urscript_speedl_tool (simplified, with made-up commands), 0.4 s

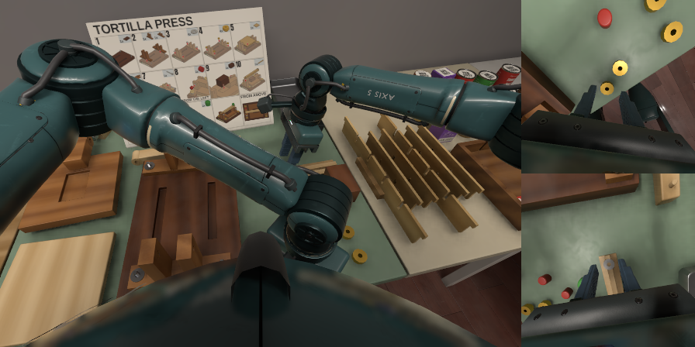R 63 446 407, -20 98 -4, -22 0 97, 37. L 64 455 150, -1 100 1, 78 1 -63, 42. Base. Head 0 51. Camera 505, 0 78 63, 100 0 0

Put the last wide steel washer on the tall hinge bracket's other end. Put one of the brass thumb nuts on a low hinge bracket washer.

right: speedl(in_tool([0.000, 0.000, 0.000, 0.00, 0.00, 0.00]), a=5)
right: rq_move(169)
left: speedl(in_tool([-0.001, -0.001, 0.004, 0.00, 0.00, 0.01]), a=5)
left: rq_move(158)
set_base([0.000, 0.000, 0.000])
set_head([0.00, 0.00])
